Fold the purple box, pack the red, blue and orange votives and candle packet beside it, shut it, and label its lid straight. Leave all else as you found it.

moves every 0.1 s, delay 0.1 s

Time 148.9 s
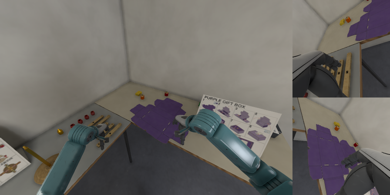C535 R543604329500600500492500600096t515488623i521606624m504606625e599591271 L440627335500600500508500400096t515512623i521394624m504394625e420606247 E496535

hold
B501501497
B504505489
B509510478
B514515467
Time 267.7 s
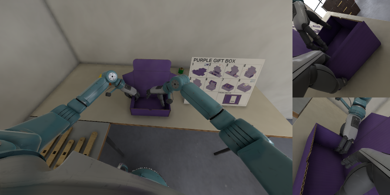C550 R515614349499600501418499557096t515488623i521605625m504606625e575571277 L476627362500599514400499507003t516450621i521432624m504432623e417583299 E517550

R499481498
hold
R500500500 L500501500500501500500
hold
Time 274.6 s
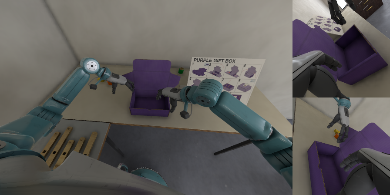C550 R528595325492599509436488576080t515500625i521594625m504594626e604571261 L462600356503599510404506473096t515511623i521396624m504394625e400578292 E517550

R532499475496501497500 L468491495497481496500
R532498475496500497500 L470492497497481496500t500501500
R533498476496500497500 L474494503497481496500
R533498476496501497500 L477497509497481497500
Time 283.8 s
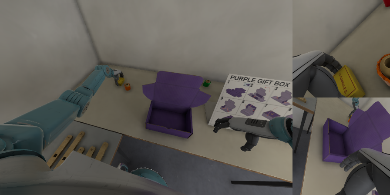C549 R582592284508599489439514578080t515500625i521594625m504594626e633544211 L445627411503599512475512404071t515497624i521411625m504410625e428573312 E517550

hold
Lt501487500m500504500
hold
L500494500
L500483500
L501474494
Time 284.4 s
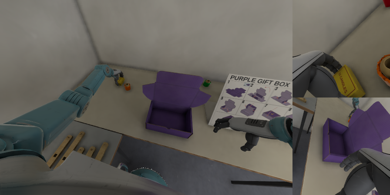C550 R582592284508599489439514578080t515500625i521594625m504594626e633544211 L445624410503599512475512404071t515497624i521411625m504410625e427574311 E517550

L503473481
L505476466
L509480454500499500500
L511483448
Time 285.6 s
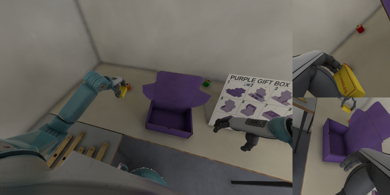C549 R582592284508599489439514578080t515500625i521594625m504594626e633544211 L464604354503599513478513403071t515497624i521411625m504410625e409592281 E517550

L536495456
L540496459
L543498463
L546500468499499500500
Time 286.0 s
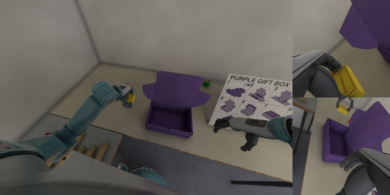C549 R582592284508599489439514578080t515500625i521594625m504594626e633544211 L480602337503599512478513403071t515497624i521411625m504410625e419598279 E517550

L549503472
L552505478
L554508483500500500500
L553511489500499500500e542502502
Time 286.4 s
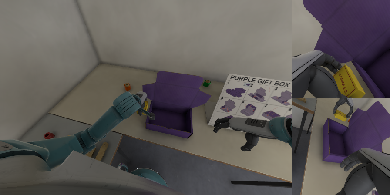C550 R582592284508599489439514578080t515500625i521594625m504594626e633544211 L501604327503599512480512403071t515497624i521411625m504410625e439601279 E517550

L550514494e537499502
L537521497
L519529498
L505535499
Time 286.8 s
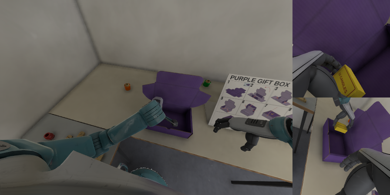C550 R582592284508599489439514578080t515500625i521594625m504594626e633544211 L517611326502599512480512403071t515497624i521411625m504410625e449601279 E517550

L500536500
L499531500
L499522500
L499513500
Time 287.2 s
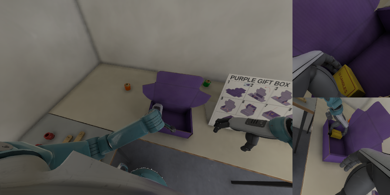C550 R582592284508599489439514578080t515500625i521594625m504594626e633544211 L517625325502599512480512403071t515497624i521411625m504410625e445604273 E517550

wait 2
L500502500t500491500i499507500m500503499
Lt500497500i500502500m500501500
Lt500501500i500499500m500499500
Lt500501500i500499500m500498500
Lt500502500i500498500m500498500
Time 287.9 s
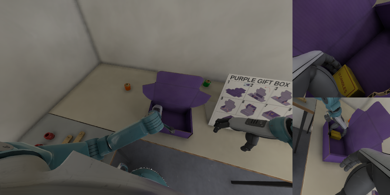C549 R582592284508599489439514578080t515500625i521594625m504594626e633544211 L517627326503599512480512403073t515498624i521410625m504410625e444604273 E517550

Lt500502500i500498500m500497500
Lt500505500i500494500m500496500
Li500496500
hold
hold
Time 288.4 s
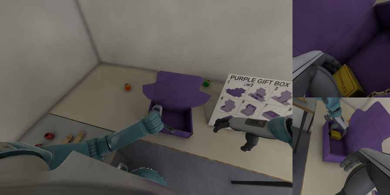C549 R582592284508599489439514578080t515500625i521594625m504594626e633544211 L517627326503599512480512403082t515502624i521405625m504405625e444604273 E517550

L500498500
L500487500
L500473500t500499500e506497510
L500460497e511495513
L499454495e515494513
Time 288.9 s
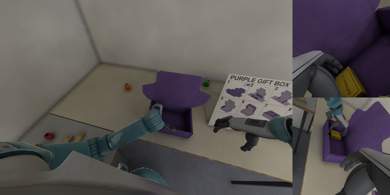C549 R582592284508599489439514578080t515500625i521594625m504594626e633544211 L517619325503599512480512403083t515503624i521405625m504405625e447603276 E517550

L499468496
hold
L500499500
hold
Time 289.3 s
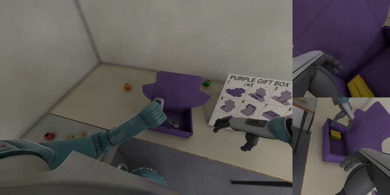C549 R582592284508599489439514578080t515500625i521594625m504594626e633544211 L517609324503599512480512403082t515502624i521405625m504405625e450602278 E517550

hold
hold
hold
L501500499
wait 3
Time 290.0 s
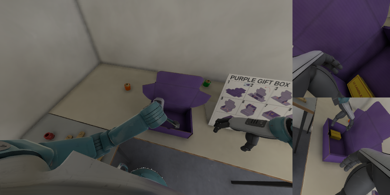C549 R582592284508599489439514578080t515500625i521594625m504594626e633544211 L517609324503599512480512403082t515502624i521405625m504405625e450602278 E517550

L477494502499500500500t500497501i500503501m500501500
L454488505498500501500t500493501i500506501m500502500
L443487511497501501500t500497500i500503500
L445491516497501501500t500498500i500501500m500501500e456495505
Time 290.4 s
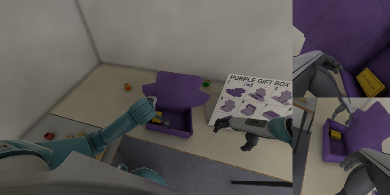C549 R582592284508599489439514578080t515500625i521594625m504594626e633544211 L502605326502600509479509403074t515497625i521409626m504406625e440602279 E517550

L448496524t500495500i500503500m500503500
L452501532498500501500t500501500i500499500m500502500
L458505540497501501500i500499500
L464509545i500498500
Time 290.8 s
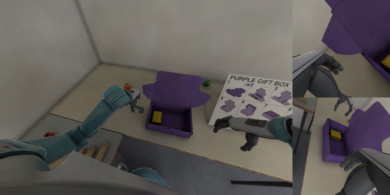C549 R582592284508599489439514578080t515500625i521594625m504594626e633544211 L482605338501600505478506403073t515497625i521409625m504408625e423598281 E517550

L471511549498500501500
L477512552
L482512555499500500500
L485511556499501500500
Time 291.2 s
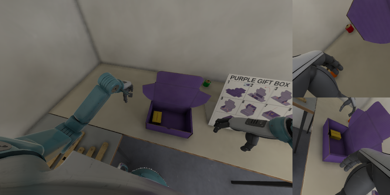C549 R582592284508599489439514578080t515500625i521594625m504594626e633544211 L471610360501600502478502403075t515498625i521408626m504408625e419593287 E517550

L487508557499501500500
L489504558499500501500
L490498558
L491493553500500500500
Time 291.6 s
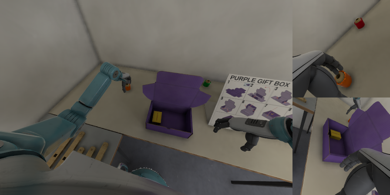C550 R582592284508599489439514578080t515500625i521594625m504594626e633544211 L466612384500600500477500403075t515498625i521408626m504408625e424585301 E517550

L495494533
L499497512
hold
hold
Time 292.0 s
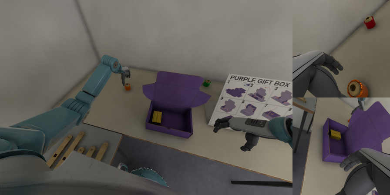C549 R582592284508599489439514578080t515500625i521594625m504594626e633544211 L464610392501600500477500403075t515498625i521408626m504408625e427580306 E517550

hold
L500510500t500496500i500504500m500505500
L499519500
L499524500t500496500i500504500m500505500
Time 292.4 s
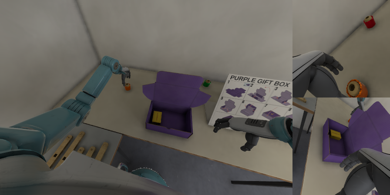C549 R582592284508599489439514578080t515500625i521594625m504594626e633544211 L464614392500600500477500403069t515496625i521411626m504412625e428581305 E517550

L500525500t500496500i500504500m500505500
L501526499t500496500i500504500m500505500
L500525499t500496500i500505500m500505500
L500515500t500496500i500505500m500505500
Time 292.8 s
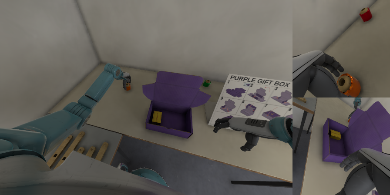C549 R582592284508599489439514578080t515500625i521594625m504594626e633544211 L464624392500600500477500403060t515492625i521416626m504417625e429584303 E517550

L500505500t500496500i500505500m500505500
Lt500496500i500505500m500505500
Lt500496500i500505500m500505500
Lt500496500i500505500m500505500
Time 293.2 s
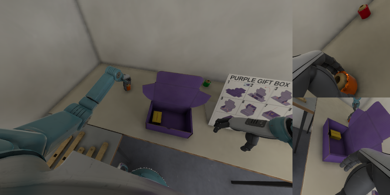C549 R582592284508599489439514578080t515500625i521594625m504594626e633544211 L464626392500600500477500403050t515487625i521422626m504423625e429584303 E517550

Lt500496500i500505500m500505500
Lt500496500i500505500m500505500
Lt500496500i500505500m500505500
Lt500501500i500506500m501500500
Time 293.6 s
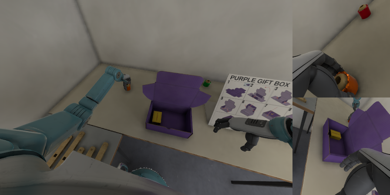C549 R582592284508599489439514578080t515500625i521594625m504594626e633544211 L464625392500600500477500403042t515484625i521427626m504428626e429584303 E517550

Lt500498500i500501500m500501500
Lt500493499i500503499m500502499
L500494500t501488499i500504499m500503499
L500483500t501491499i500504499
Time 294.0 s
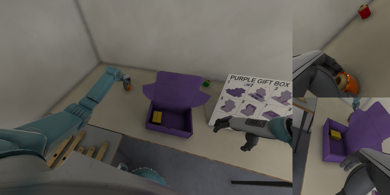C550 R582592284508599489439514578080t515500625i521594625m504594626e633544211 L464625392500600500477500403040t515484625i521428625m504429625e429584303 E517550

L500476492500502500500t500491499i500505499m500504499
L501478479500506500500
L503484465500510500500t500491499
L503489453499513500500t501490499i499506499
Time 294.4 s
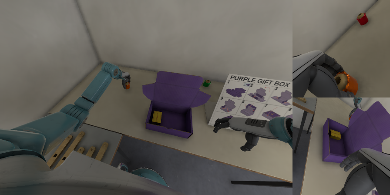C550 R582592284508599489439514578080t515500625i521594625m504594626e633544211 L464616384500600501470501405040t515483625i521428625m504429625e423586299 E517550

L505491446499514500500t501489498i499507499m500505499
L506491444499514500500t501488498
L508489444499513500500
L511487446499513500500
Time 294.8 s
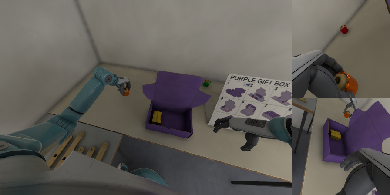C549 R582592284508599489439514578080t515500625i521594625m504594626e633544211 L466613364500600500454501411039t515483624i521428626m504429625e414589291 E517550

L515484448500513500500
L521483450499513500500
L528483454499512500500
L535484459499511500500
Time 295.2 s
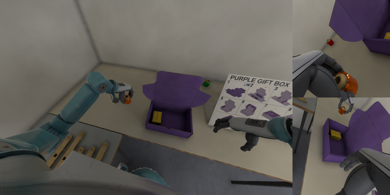C549 R582592284508599489439514578080t515500625i521594625m504594626e633544211 L475605341500600501437500422039t515483624i521428626m503429626e409590284 E517550

L542486465499510500500
L547489471499510500500
L550494476500510500500
L553498480500509500500
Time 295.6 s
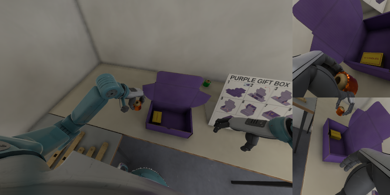C550 R582592284508599489439514578080t515500625i521594625m504594626e633544211 L494601328500600500426500432039t515483624i521428626m503429626e421593289 E517550

L554501483499508500500
L554504485499508499500
L554507486500508499500
L554509486500507499500e536497508
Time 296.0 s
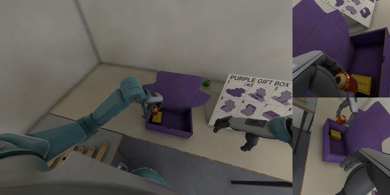C550 R582592284508599489439514578080t515500625i521594625m504594626e633544211 L514602322500600500420499440039t515483624i521428626m503429626e435594292 E517550

L554510487500506499500e529488516
L552513488500506500500e528487515
L540520491500505500500e522494505
L523528495
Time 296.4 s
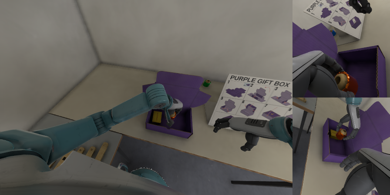C549 R582592284508599489439514578080t515500625i521594625m504594626e633544211 L538608316499600500414499448039t515483624i521428626m503429626e452590297 E517550

L508533498t499489498
L501535500
L499531500500500499500
L500522500
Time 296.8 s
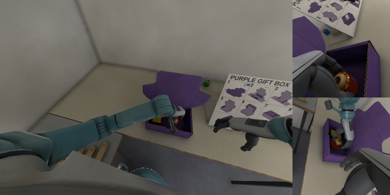C550 R582592284508599489439514578080t515500625i521594625m504594626e633544211 L540622316500600500414499449039t514483624i521429626m503429626e450594293 E517550

L500512500
L500505500
hold
hold
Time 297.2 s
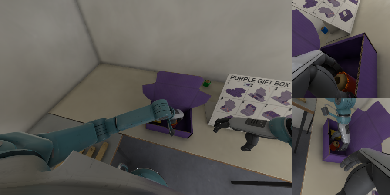C549 R582592284508599489439514578080t515500625i521594625m504594626e633544211 L540625316500600500414500449039t514483624i521429626m504429626e450594292 E517550

Lt501494499i500504499m501502499
Lt501500500i500501500m500501500
Lt500501500i500499500m500499500
Lt500501500i500498500m500498500
Lt500502500i500497500m500497500
Lt500502500i500497500m500497500
Lt500504500i500493500m500493500
